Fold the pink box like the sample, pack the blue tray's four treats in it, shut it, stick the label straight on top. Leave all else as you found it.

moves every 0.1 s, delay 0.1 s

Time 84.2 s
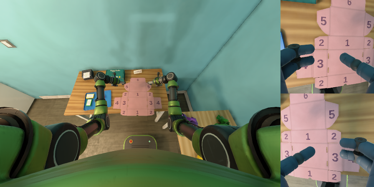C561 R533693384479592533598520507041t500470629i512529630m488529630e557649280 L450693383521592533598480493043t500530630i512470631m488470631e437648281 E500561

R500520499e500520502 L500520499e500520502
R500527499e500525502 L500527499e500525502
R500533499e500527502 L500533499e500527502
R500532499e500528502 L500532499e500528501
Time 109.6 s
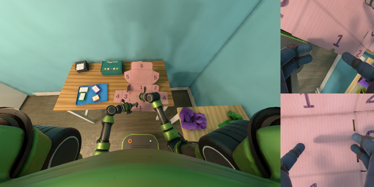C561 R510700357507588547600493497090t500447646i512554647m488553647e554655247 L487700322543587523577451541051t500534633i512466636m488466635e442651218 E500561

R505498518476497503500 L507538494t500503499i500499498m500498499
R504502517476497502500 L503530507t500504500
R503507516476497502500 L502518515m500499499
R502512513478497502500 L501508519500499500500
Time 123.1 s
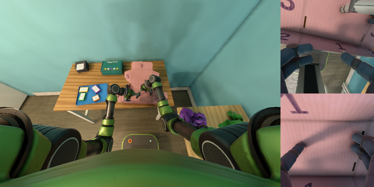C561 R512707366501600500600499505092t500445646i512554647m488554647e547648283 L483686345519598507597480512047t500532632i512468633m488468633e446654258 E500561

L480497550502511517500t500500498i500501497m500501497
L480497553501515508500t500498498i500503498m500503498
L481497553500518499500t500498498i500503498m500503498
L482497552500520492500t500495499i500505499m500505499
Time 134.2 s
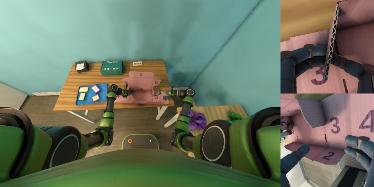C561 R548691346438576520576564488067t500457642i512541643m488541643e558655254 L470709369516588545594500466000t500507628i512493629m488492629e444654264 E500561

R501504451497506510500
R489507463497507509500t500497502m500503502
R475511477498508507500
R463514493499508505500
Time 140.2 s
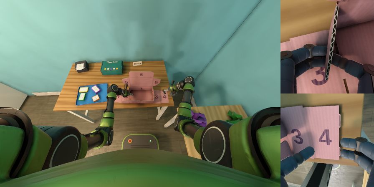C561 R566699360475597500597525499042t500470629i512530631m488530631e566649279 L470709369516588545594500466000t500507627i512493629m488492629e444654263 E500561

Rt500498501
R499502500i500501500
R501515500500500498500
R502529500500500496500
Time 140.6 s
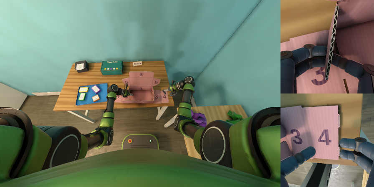C561 R566700360476597500597524499041t500470629i512529630m488529630e566649279 L470709369516588545594500466000t500507627i512493629m488492629e444654264 E500561

R502532499500500496500
R500527499
R499517499
hold
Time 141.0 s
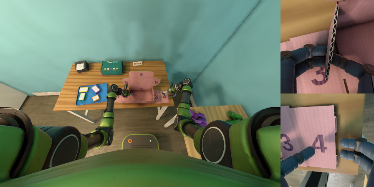C561 R566709360479598500598521499042t500470629i512529630m488529630e566649279 L470709369516588545594500466000t500507627i512493629m488492629e444654264 E500561

R496503500
R493501500
R490500500
R489500500i500500501m500500501
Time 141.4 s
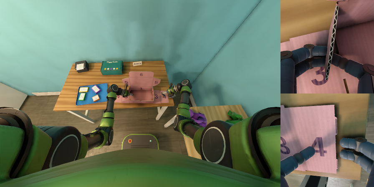C561 R565710360480598500598520499042t500470629i512529630m488529630e565649279 L470709369516588545594500466000t500507627i512493629m488492629e444654264 E500561

hold
R495499500500500501500
R497493499500500505500
R498485499500500510500i500499500
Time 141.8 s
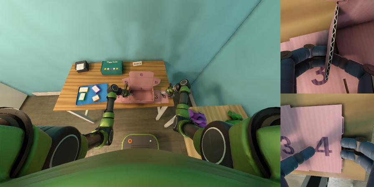C561 R563710360479598500598521499043t500470629i512530631m488530631e565649278 L470709369516588545594500466000t500507627i512493629m488492629e444654264 E500561

R498478499500501515500i500498500
R497475500501501517500i500497499
R495475500501502518500i500496499m500497499
R492475501501503518500m500496499
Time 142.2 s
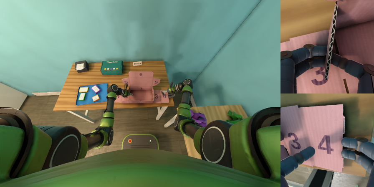C561 R562703360465594501594535498045t500470629i512532632m488532632e567648279 L470709369516588545594500466000t500507627i512493629m488492629e444654264 E500561

R489476501501504517500i500495498m500495498
R487477501501504517500i500494498m500494498
R485482500501503516500
R483489500500501514500m500494499
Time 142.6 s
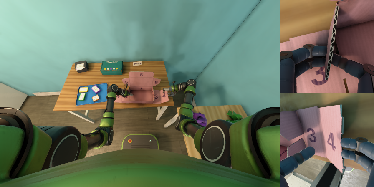C561 R560696360449586504586551495042t500470629i512529630m488531630e568648279 L470709369516588545594500466000t500507627i512493629m488492629e444654264 E500561

R481500499500499510500m500495500
R480512499500497505500
R479523498500496501500i500502502m500498503
R479529498500495498500m500502506
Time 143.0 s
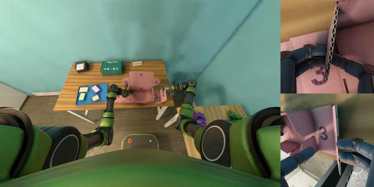C561 R556694361441581504581559496036t500470629i512522626m488524626e568648280 L469710369516588545594500466000t500507627i512493629m488492629e444654264 E500561

R478520498501496499500i500508506m500506509
R476508498503498501500i500513510m500513513
R479485500505499504500i500508504m500509505
R480474498506500505500i500505502 L500506498499500499500i500506497m500507498
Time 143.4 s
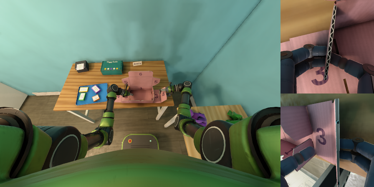C561 R550699360442582503582558500041t500470629i512528630m488528632e566649278 L470709368516588545594500466000t500507628i512493629m488492628e444654263 E500561

R475471497508499505500m500503500
R469472497511499504500m500501499
R463475497514500501500i500499500m500499498
R458477497516501498500i500498500m500497498
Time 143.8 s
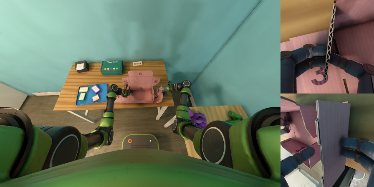C561 R542690360439578510579561506046t500470629i512532632m488534633e562651272 L470709369516588545594500466000t500507627i512492629m488492629e444654264 E500561

R454482498516501494500i500498499m500495498
R458486498513503491500i500501500m500499501
R483490500505506491500t500504498i500499499m500498501
R514492502496510493500t500506498
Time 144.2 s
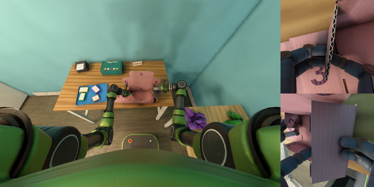C561 R529684360445580523584553514045t500469630i512531631m488531629e558653264 L470709369516588545594500466000t500507627i512492629m488492629e444654264 E500561

R536492502490515496500t500504499
R545490501489518499500t500498501i500500499m500500501
R544491497490520501500t500494501i500501500m500501500
R539493494493522504500t500494501i500502500
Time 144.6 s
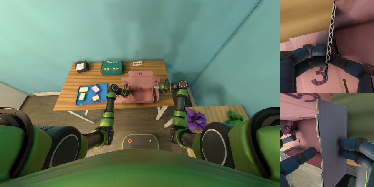C561 R540681360452585524587550496041t500472629i512530630m488531631e559653263 L470709369516588545594500466000t500507627i512492629m488492629e444654264 E500561

R535495493494523505500i500502501m500501500
R533497493495523505500t500497502i500502502m500502501
R531499493494523504500i500502502
R530501493492523503500t500497503i500502503m500503503
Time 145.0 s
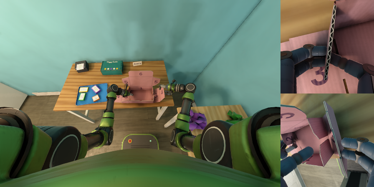C561 R551680358454584529580553472049t500467630i512533632m488532631e559654257 L470709369516588545594500466000t500507627i512492629m488492629e444654264 E500561

R529503493491522502500i500502502
R528505494489522501500t500498502i500501502
R526509495487520500500i500501501m500500501
R523514497484517499500t500501500i500499500m500499500
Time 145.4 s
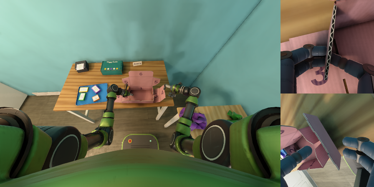C561 R561681356460586531569551448054t500464633i512535634m488535634e558655253 L470709369516588545594500466000t500507627i512492629m488492629e444654264 E500561

R517523500481511497500t500502499i500499499m500498499
R510530503479506496500t500503496i500497496m500497496
R504536506477502495500t500503499i500498499m500497499
R501536506478499495500t500502498i500498498m500498498
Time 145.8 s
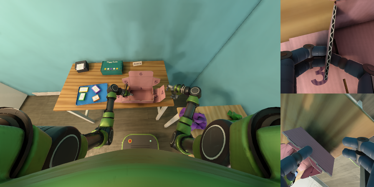C561 R566689356465592517562537431049t500466631i512533632m488533632e560654259 L470709369516588545594500466000t500507627i512492629m488492629e444654264 E500561

R500527505484499496500t500503499i500498499m500498499
R500515502491499498500t500499500i500501500m500501500 Lt500492496m500508497
Rt500499499i500500499m500501499
hold
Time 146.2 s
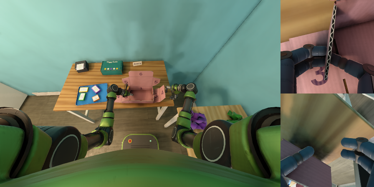C561 R566697357468595501564522426047t500468630i512532631m488531631e562653264 L470709368516588545594500466000t500507627i512492629m488492629e444654264 E500561

hold
hold
R493503500493502501500i500501500m500500501
R486507499485504503500t500499501i500501501m500501501
R480510498479506504500
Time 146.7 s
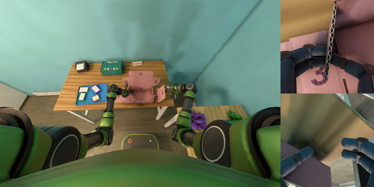C561 R566698357467595497563520425048t500467629i512532631m488532631e562653267 L470709369516588545594500466000t500507627i512492629m488492629e444654264 E500561

R478510498479507505500
R478506498488507506500
R479502498499507507500
R481497498511507507500
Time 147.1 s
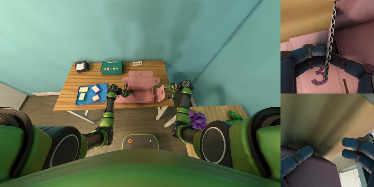C561 R559701356461590482557508418050t500466630i512533631m488533631e562652269 L470709368516588545594500466000t500507627i512492629m488492629e444654263 E500561

R483495499518506506500t500500501m500500501
R485493499522506505500
R485492500524506505500t500499502i500501502m500501502
R484492500524508504500t500499502
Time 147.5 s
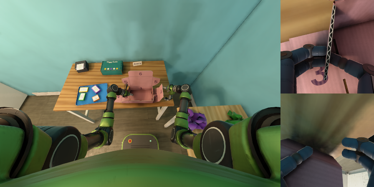C561 R553699357455589501550527418050t500466631i512533632m488533632e558654258 L470709369516588545594500466000t500507627i512492629m488492629e444654264 E500561

R483492500524509503500t500498503i500502503m500502502
R481492499524511501500
R479492499523512500500t500497503m500501502
R474491500522513499500i500501501
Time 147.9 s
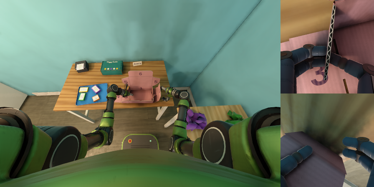C561 R548697358454584529541549423053t500464634i512535635m488535634e554655244 L470709369516588545594500466000t500507627i512492629m488492629e444654264 E500561

R469491500521512497500t500496504i500502503m500502503
R465492499516506495500i500502502
R463492499510498494500t500496504i500502503m500502503
R468494500505490492500
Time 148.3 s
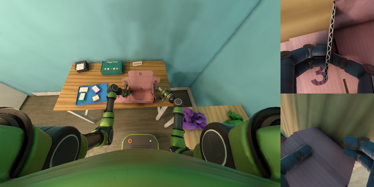C561 R540694358460577549535562430058t500462637i512537637m488537637e552654234 L470709369516588545594500466000t500507627i512492629m488492629e444654264 E500561

R475496501501483491500t500497502i500501502
R480499502498480489500
R485501504498479486500t500498500
R488504505498480484500
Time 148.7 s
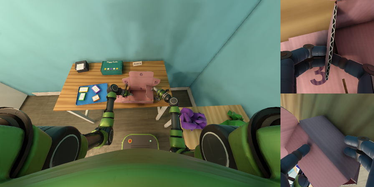C561 R531692359461580546552560440063t500458640i512538639m488538639e554655238 L470709369516588545594500466000t500507628i512492629m488492629e444654264 E500561

R491505506499482482500t500503497i500498498m500499498
R493507508499483480500t500505500i500497500m500498500
R494508508500485480500t500509499i500495499m500495499
R495507506500490485500t500507500i500496499m500496499
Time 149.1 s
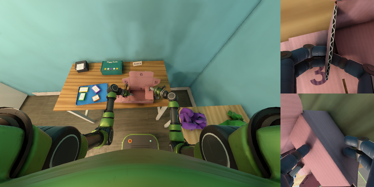C561 R528694361469587538574547452059t500461638i512536638m488537638e554655246 L470709369516588545594500466000t500507628i512492629m488492629e444654264 E500561

Rt500503499i500498499
R499503501500498496500i500499499
Rt500496498i500503499m500503500
Rt500496498
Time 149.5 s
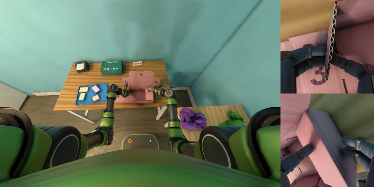C561 R527696362476590536581539457051t500465637i512533637m488533637e555655248 L470709369516588545594500466000t500507628i512492629m488492629e444654264 E500561

Rt500496498i500503500
hold
hold
hold
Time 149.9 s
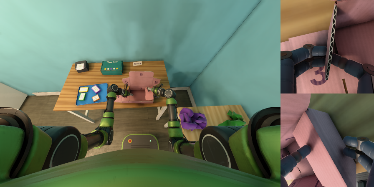C561 R527696362476590536582539457058t500461635i512536637m488536637e555655248 L470709369516588545594500466000t500507628i512492629m488492629e444654264 E500561

R499503503502497493500t500501499i500499499m500500499
R498507506504493486500t500506499i500497499m500498499
R498510508506490481500t500507499m500497499
R498511509506489479500t500506499i500497499m500497499
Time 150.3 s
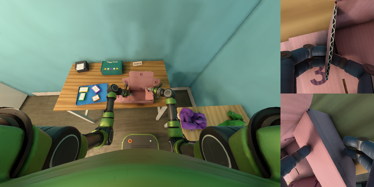C561 R527697363482591538586533461054t500464634i512535636m488535636e554655250 L470709369516588545594500466000t500507628i512492629m488492629e444654264 E500561

R499511509507488480500
R500510509507488481500
R500508509508487482500t500501499i500499499m500499499
R500507509510487482500
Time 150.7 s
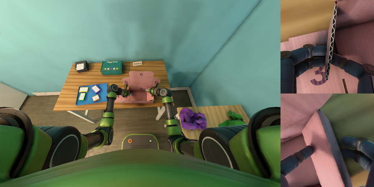C561 R527700366496590543596516475048t500468633i512533635m488533635e554655252 L470709369516588545594500466000t500507628i512492629m488492629e444654264 E500561

R501507508511487482500
R502507507511487482500t500501499i500499499m500499499
R502507507511487484500
R503507507510488488500
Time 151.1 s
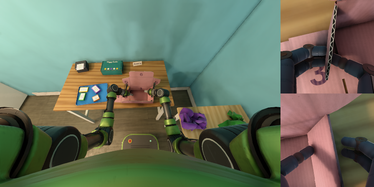C561 R528702369507584553599498490046t500469631i512532634m488532634e554655252 L470709369516588545594500466000t500507628i512492629m488492629e444654264 E500561

R504507505508492497500t500501499i500500499m500500499
R505508502505496506500i500500499m500500499
R504507501503499508500
Li500507498m500509496
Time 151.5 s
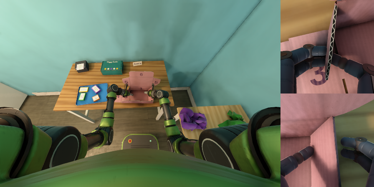C561 R529704371504579561600496499045t500469630i512531633m488531633e554655251 L470709369516588545594500466000t500507628i512492629m488492629e444654264 E500561

R502503500
hold
hold
hold
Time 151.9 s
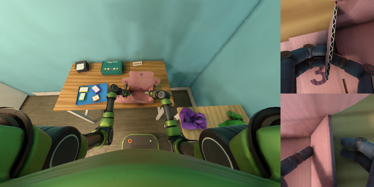C561 R529704371501579562600499499046t500468630i512531633m488531633e554655250 L470709369516588545594500466000t500507628i512492629m488492629e444654264 E500561

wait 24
Lt500493497i500507497
hold
hold
hold
hold
hold
hold
hold
hold
hold
hold
hold
hold
hold
hold
hold
hold
hold
hold
hold
hold
hold
hold
R502502500
R503503500
R504504500
hold
R503504500
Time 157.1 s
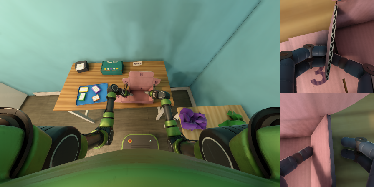C561 R529705371501579562600499499046t500468630i512531633m488531633e554655250 L470709369517588545594500466000t500507628i512492629m488492629e444654264 E500561

hold
Rt500503500i500499500m500499500
Rt500504500
Ri500498500m500498500
Rt500505499i500498499
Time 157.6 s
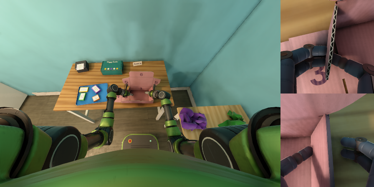C561 R530705371501579562600499499045t500468630i512530633m488530633e554655251 L470709369517588545594500466000t500507628i512492629m488492629e444654264 E500561

Rt500506499i500498499m500498499
Ri500498499m500498499
Rt500506499m500498499
Rt500507499i500498500m500498500
Rt500507498i500498500m500498500
Rt500507498
Rt500508498i500498500m500498500
Rt500514494i500492495m500492495
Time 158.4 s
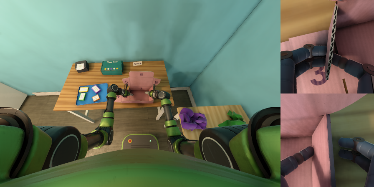C561 R530705371501579562600499499039t500470629i512527632m488527632e555655251 L470709369517588545594500466000t500507628i512493629m488492629e445654264 E500561

Rt500515494i500492495m500492495
Rt500515494i500492496m500492496
Rt500513495i500495498m500495498
Rt500513495i500495499m500496499
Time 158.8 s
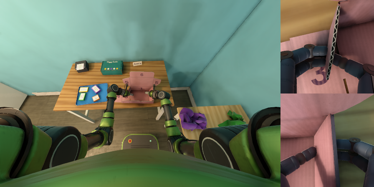C561 R529705371502579562600499499026t500476628i512519628m488519628e554655250 L471709369517588545594500466000t500508628i512493629m488492629e444654264 E500561

Rm500496499
Rt500506498i500498500m500498500
Rt500499500i500501500m500501500
Rt500498500i500502500m500502500 Lt500491495m500508496
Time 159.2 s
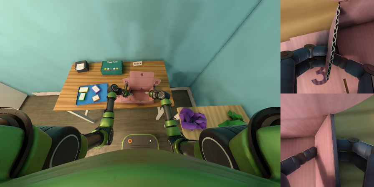C561 R529705371502579562600499499027t500475628i512519628m488518628e554655250 L471709369517588545594500466000t500508628i512493629m488492629e444654264 E500561

Rt500497500i500504500m500504500
Rt500498500i500505500m500505500
Rt500492506i500511504m500511504
Rt500492507i500512506m500512506
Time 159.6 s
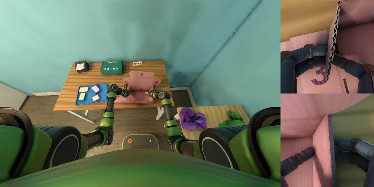C561 R530705371502579562600499499038t500469629i512524629m488524629e554655250 L470709369516588545594500466000t500508628i512493629m488492629e444654264 E500561

Rt500491508i500510506m500511506
Rt500492507i500506504
Ri500503501
R499498497496503501500
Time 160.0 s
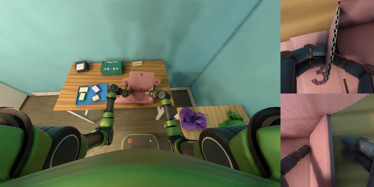C561 R530706371502579562600499498059t500458639i512534635m488534635e554655250 L470709369516588545594500466000t500508628i512493629m488492629e444654264 E500561

R498494494491507503500t500501500
R497491491486511504500t500502499
R496490489483513504500i500501501m500501501
R496491487482515504500t500505501i500498500m500498500
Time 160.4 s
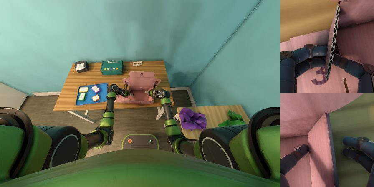C561 R529704368504586551599502489060t500458639i512535635m488535635e554655252 L470709369516588545594500466000t500508628i512493629m488492629e444654264 E500561

R497491486482516504500t500504497i500502503m500503503
R498493484484518504500t500503498i500503503m500503503
R498493484485519504500t500502498i500503503m500503503
R498494483486520504500t500499502i500503504m500503504
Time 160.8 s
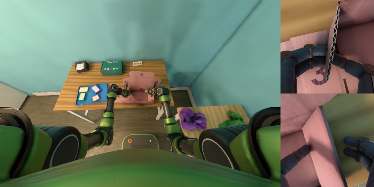C561 R529702363508594533595503470060t500461637i512538638m488538638e553655254 L470709369516588545594500466000t500508628i512493629m488492629e444654264 E500561

R498494484486520504500i500501501m500501501
R499495484487520504500t500496506i500504505m500504505
R499495483487520503500i500502502m500501502
R499495483488520503500t500494508i500503506m500503506
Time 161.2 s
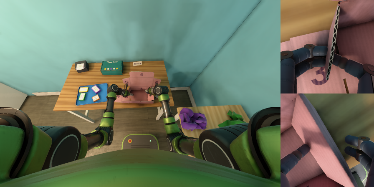C561 R528700358509598517586501450068t500457642i512542642m488541642e553655255 L470709369516588545594500466000t500508628i512493629m488492629e444654264 E500561

R499496483488520504500t500497505i500502503m500502503
R499497483490519504500t500494505i500505504m500506504
R499497483491518504500t500497502i500503502m500503502
R497497483493518504500t500497501i500503501m500503501
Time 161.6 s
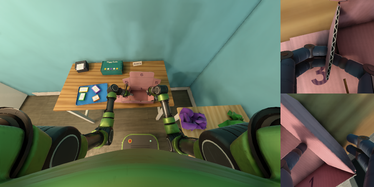C561 R528699352507600504574498433080t500449648i512546646m488546646e553655254 L470709369516588545594500466000t500508628i512493629m488492629e444654264 E500561

R496498483494519504500t500497499i500499500m500499500
R495499486495518503500t500496499i500496500m500496500
R495501491497515502500t500499499i500495500m500495500
R495501495498511501500t500502499i500494500m500494500
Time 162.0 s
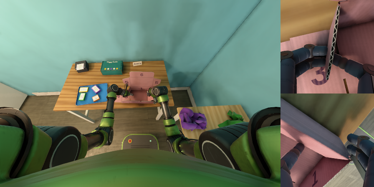C561 R527698347503600497560496420082t500445647i512544646m488544646e553655251 L470709369516588545594500466000t500508628i512493629m488492629e444654264 E500561

R495502498499508500500t500505499i500495500m500495500
R496502499499505500500t500506500i500495500m500495500 Lm500507497
R497502501t500507500i500494498m500494498
R498502502499500500500t500508500i500494497m500494497
